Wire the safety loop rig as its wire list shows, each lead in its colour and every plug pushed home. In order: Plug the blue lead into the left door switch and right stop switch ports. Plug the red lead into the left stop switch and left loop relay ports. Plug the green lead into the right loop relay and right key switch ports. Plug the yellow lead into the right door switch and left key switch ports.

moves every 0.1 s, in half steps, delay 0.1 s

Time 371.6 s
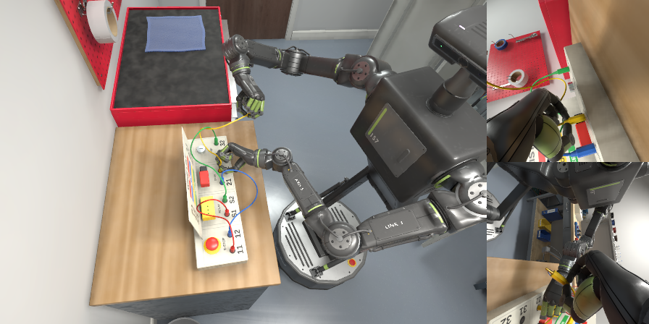C559 R513683404473577442584488447000t519537607i519555607m506545562r490543556l478542551e561681473 L491710370419540458550512414000t516463606i519446607m507455563r490457556l478458551e577683302

hold
L503496500t503492496i502507495m500501503r500501502l501501501
L503494500t502502500i500495499m500502507r500501503l501501503
Lt501509500i498487500m500501507r500502508l500502504
L504494499t501510500i498486501m500501508r500501505l501502507
L511494504t500511501i498490501m499500507
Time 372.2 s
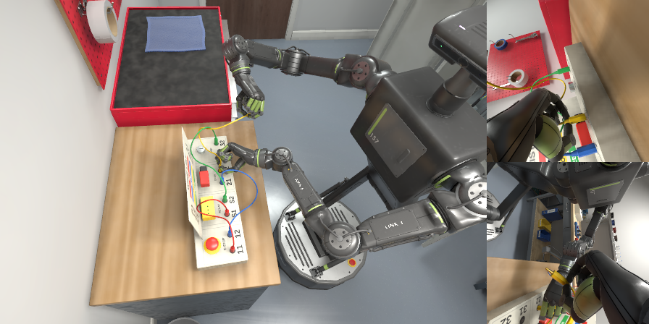C559 R513683404474577442584488447000t519537607i519555607m506545562r490543556l478542551e561681473 L491710370419541458550512414002t517466606i519441607m507456568r490459560l478459554e577683302

L518492508t500505500i499497500r500500502
L529490512m500500502
L536484514t500499500r500500502
L540476516m500500499r500500502e495494504
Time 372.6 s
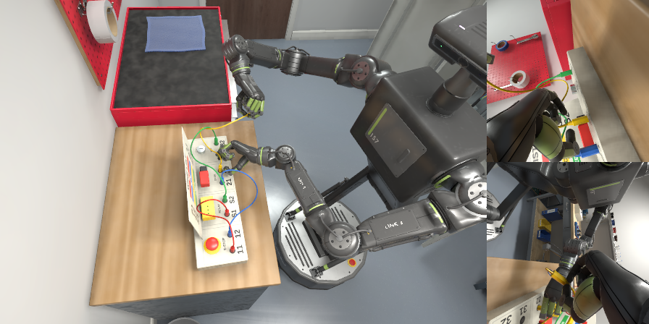C559 R513683404474577442584488447000t519537607i519555607m506545562r490543556l478542551e561681473 L495708372419541458550512414016t517475606i517431608m506457575r490459564l479461559e577683302

L537470515
Rt500505498 L523478509r500501501
hold
L503498500
